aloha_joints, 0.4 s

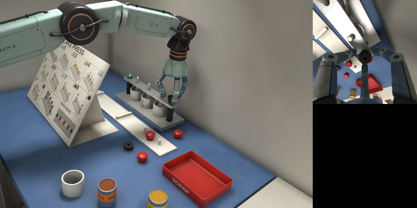R joints 11 61 34 1 80 52, 672 -130 124, -1 1 -100, 45 -89 -1, 46, tips 0 -31 146, 27 15 147, -27 15 147. Torso joints 295. Base. Camera -19 -799 595, 60 65 -47, 76 -64 9
[0.191, 1.056, 0.593, 0.025, 1.392, 0.911, 0.32, 0.000, -0.031, 0.146, 0.027, 0.015, 0.147, -0.027, 0.015, 0.147, 0.295, 0.000, 0.000, 0.000]

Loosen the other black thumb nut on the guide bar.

[0.190, 1.057, 0.592, 0.024, 1.393, 0.821, 0.10, 0.000, -0.021, 0.146, 0.016, 0.009, 0.147, -0.017, 0.010, 0.146, 0.295, 0.000, 0.000, 0.000]
